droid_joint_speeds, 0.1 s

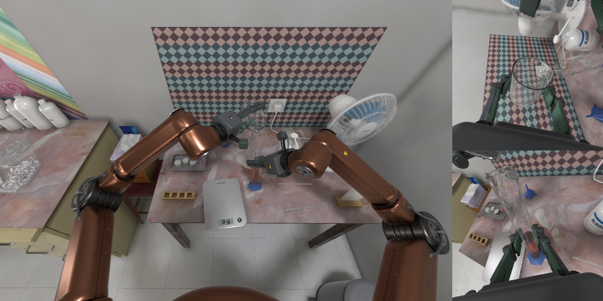R joints 70 63 -28 111 -106 75 28, 676 -112 170, 52 42 -74, 51 -85 -12, 28. L joints 86 43 -36 100 -130 50 -74, 765 -101 335, 71 -67 -21, 1 31 -95, 68. Torso joints 164. Camera 264 0 749, 63 0 -78, 0 -100 0

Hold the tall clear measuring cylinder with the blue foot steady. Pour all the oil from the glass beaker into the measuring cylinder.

[0.00, 0.00, 0.00, 0.00, 0.00, 0.00, 0.00, 0.85, 0.09, -0.08, 0.05, -0.36, 0.56, 0.22, 0.03, 0.58, 0.000]
